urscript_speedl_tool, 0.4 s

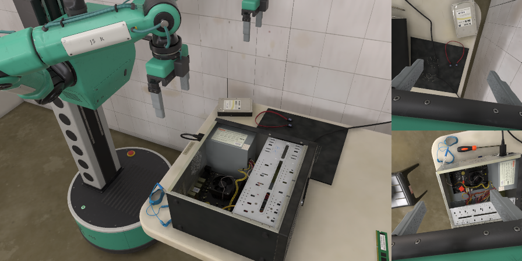R -86 476 666, 0 100 0, 46 0 89, 110. L 165 529 1119, 0 100 0, 46 0 89, 110. Camera 915, -4 66 75, 100 7 0

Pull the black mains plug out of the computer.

speedl(in_tool([0.015, 0.047, 0.045, -0.01, -0.08, 0.00]), a=5) # right
rq_move(110) # right
speedl(in_tool([0.000, 0.000, 0.000, 0.00, 0.00, 0.00]), a=5) # left
rq_move(0) # left
